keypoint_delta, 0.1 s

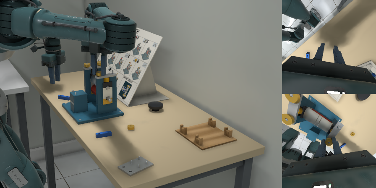R -143 403 1287, 0 100 -1, 96 0 -28, 22. L -365 527 1561, 0 100 0, 38 1 93, 30. Base. Camera 576, 0 35 94, 100 -1 0

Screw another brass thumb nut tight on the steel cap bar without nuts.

R500500500489500503510500497 L500500500
